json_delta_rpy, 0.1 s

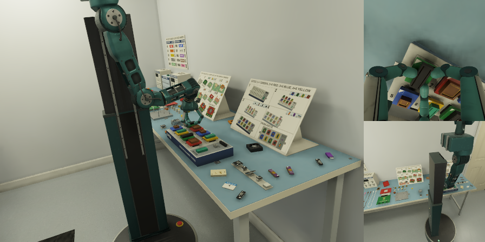R -52 332 55, 0 1 -100, 100 4 0, 31, tips 0 -25 134, 20 11 134, -21 12 134. Base. Camera 1128 -81 509, -91 28 -32, 33 94 -11

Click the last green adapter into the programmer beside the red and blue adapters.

{"arm": {"position": {"x": 0.0, "y": 0.1, "z": 4.9}, "grip": 0.11}}
